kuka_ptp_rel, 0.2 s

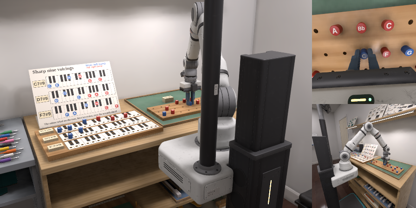R joints 24 37 103 0 41 -24, 549 -219 40, -1 0 -100, -1 -100 0, 17. Torso joints 495. Base. Camera -757 701 586, 83 -45 -33, -48 -88 -2

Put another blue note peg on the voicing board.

PTP_REL {A1 0.01, A2 -0.68, A3 -0.13, A4 0.00, A5 0.81, A6 -0.01}
GRIP(0.3)
